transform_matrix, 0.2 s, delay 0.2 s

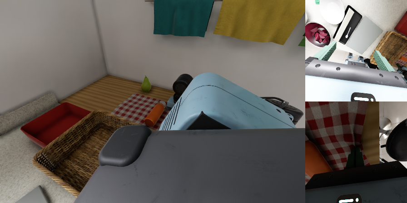R 140 -579 915, 0 0 -100, -99 15 0, 2. L 484 123 1354, 0 0 -100, 0 -100 0, 110. Base. Head -72 36. Camera 109 -83 1389, 25 -77 -59, -95 -31 0
right matrix: -0.150 -0.989 -0.005 0.140 -0.989 0.150 -0.005 -0.579 0.005 0.004 -1.000 0.915; gripper: 0.002
left matrix: 1.000 0.002 0.003 0.484 0.002 -1.000 -0.005 0.123 0.003 0.005 -1.000 1.354; gripper: 0.110
base: 0.000 0.000 0.000
head: -1.256 0.629

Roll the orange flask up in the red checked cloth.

right matrix: -0.150 -0.989 0.003 0.149 -0.989 0.150 -0.002 -0.581 0.002 -0.003 -1.000 0.944; gripper: 0.000
left matrix: 1.000 0.002 0.004 0.483 0.002 -1.000 -0.005 0.123 0.004 0.005 -1.000 1.354
